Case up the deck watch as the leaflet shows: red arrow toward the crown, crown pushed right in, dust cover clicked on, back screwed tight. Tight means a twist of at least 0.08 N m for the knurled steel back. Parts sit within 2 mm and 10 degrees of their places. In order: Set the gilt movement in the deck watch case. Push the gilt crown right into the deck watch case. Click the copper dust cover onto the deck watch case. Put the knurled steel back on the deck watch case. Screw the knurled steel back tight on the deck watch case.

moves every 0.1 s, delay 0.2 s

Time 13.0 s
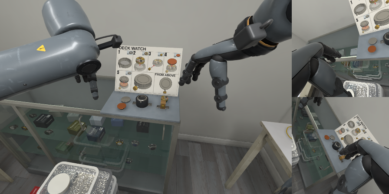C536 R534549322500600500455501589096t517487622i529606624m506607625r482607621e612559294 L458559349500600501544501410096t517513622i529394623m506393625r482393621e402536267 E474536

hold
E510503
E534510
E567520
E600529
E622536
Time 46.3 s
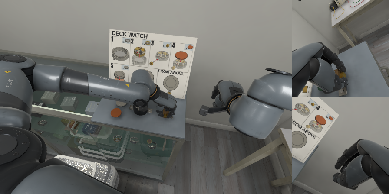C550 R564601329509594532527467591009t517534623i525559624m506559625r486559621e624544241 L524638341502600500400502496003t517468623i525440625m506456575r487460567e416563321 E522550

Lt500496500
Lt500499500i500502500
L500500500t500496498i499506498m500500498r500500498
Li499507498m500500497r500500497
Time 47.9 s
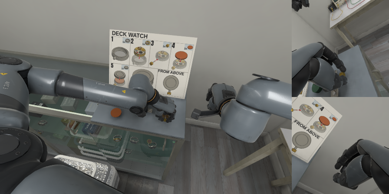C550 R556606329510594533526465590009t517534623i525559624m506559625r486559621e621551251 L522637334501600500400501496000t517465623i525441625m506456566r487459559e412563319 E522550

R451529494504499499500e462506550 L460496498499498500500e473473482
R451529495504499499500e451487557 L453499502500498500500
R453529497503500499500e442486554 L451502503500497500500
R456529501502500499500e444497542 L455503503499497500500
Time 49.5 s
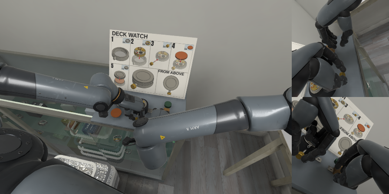C550 R514634328511591540525458587009t517534623i525559624m506559625r486559621e580556288 L491634335502600500401502489000t517465623i525441625m506456566r487459559e395543302 E522550

L501501506
L501502505
L500502503
L500501501
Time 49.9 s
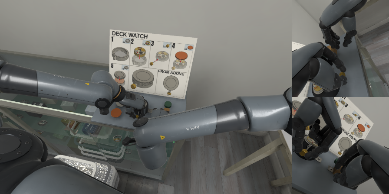C550 R514634328511591540525458587009t517534623i525559624m506559625r486559621e580556288 L492634337502600500401502489000t517465623i525441625m506456566r487459559e396544304 E522550

hold
hold
L500500500
L501500502
L501501503
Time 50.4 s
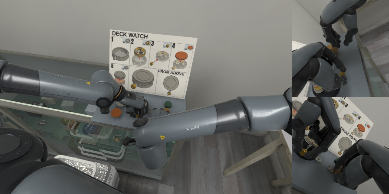C550 R514634328511591540525458587009t517534623i525559624m506559625r486559621e580556288 L492634338502600500401502489000t517465623i525441625m506456566r487459559e396544304 E522550

L501501503
hold
hold
hold
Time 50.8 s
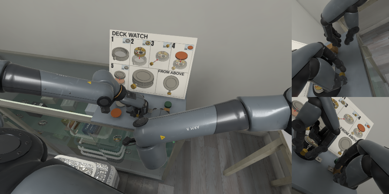C550 R514634328511591540525458587009t517534623i525559624m506559625r486559621e580556287 L492635339502600500401502489000t517465623i525441625m506456566r487459559e396545304 E522550

L500500501
L500499502
L501499502
hold
hold
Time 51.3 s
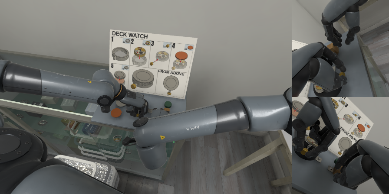C550 R514634328511591540525458587009t517534623i525559624m506559625r486559621e580556288 L492634340502600500401502489000t517465623i525441625m506456566r487459559e396545304 E522550

hold
L500500503
L501500505
R500500500 L502500507t502494498m500499499r500499499
L502500507
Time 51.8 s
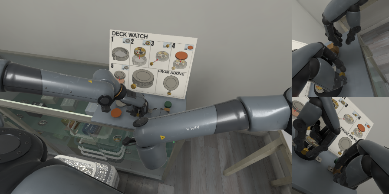C550 R514634328511591540525458587009t517534623i525559624m506559625r486559621e580556288 L492635341502600500401502489000t517465623i525441625m506456566r487459559e397545305 E522550

L502500507
L501500506
L501500506
L501500505
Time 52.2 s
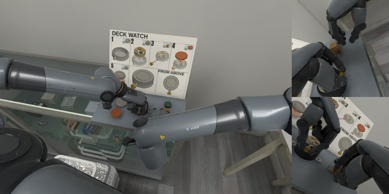C550 R513634328511591540525458587009t517534623i525559624m506559625r486559621e580556288 L493634343502600500401502489000t517465623i525441625m506455565r487458558e398546306 E522550

L501500503
hold
hold
Lt501497499i500503499
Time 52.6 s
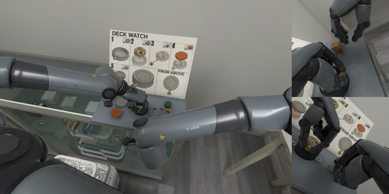C550 R513634328511591540525458587009t517534623i525559624m506559625r486559621e580556288 L493634345502600500401502489000t517465623i525441625m506455565r487458558e398546307 E522550

Lt499500500i500501500
Lt500501500i500499500
Lt500501500i500498500
Lt500502500i500497500
Lt500503500i500497500
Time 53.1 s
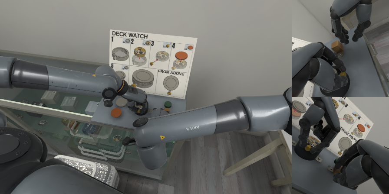C550 R513634328511591540525458587009t517534623i525559624m506559625r486559621e580556288 L493634345502600500401502489003t517466623i525439625m506455565r487458558e398546307 E522550

Lt500507500i501495500m500501504r500501503
Lm500501507r500501505
Lm500501507r500501505
Lm500500505r500501505
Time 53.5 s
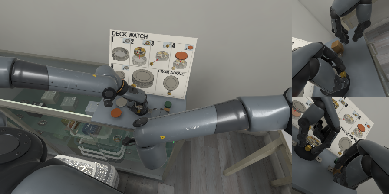C550 R513634328511591540525458587009t517534623i525559624m506559625r486559621e580556288 L493634345502600500401502489010t517472623i525435625m506456569r487459561e398546307 E522550

Lm500500503r500501504
L500500500m500500502
hold
Lm500500501
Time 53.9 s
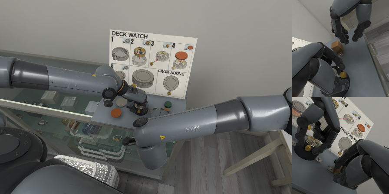C550 R513634328511591540525458587009t517534623i525559624m506559625r486559621e580556288 L493634345502600500401502489012t517474623i525434625m506456574r487460566e398546307 E522550

hold
R505496499e502492500 L500496499
R515489497e510481498 L499487496
R528482495e523475492 L493480497
R540477495499500500500e535471484 L482478501
R547477498498500500500e543468476 L471483504
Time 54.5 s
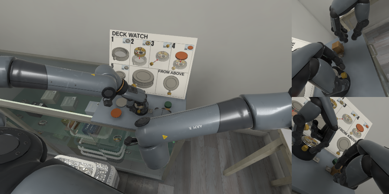C550 R518631327511591540525458587009t517534623i525559624m506559625r486559621e585550286 L493631344502600500401502489012t517474623i525434625m506456575r487460566e397543305 E522550

R550479502497500501500 L461491507
R552482505496501501500 L456497508
R553484506495501501500 L456500508
R552484507495501501500 L465502507
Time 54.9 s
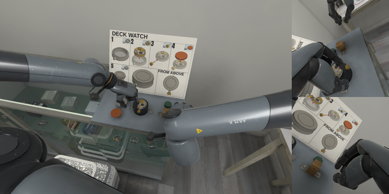C550 R538622327510592537525461589009t517534623i525559624m506559625r486559621e602536274 L479625347502600501401502489012t517474623i525434625m506456575r487460566e392535296 E522550

R553484507496501501500 L477506504
R554485507496501501500 L488507502
R554485507495501501500 L495504501
R554484507495501501500
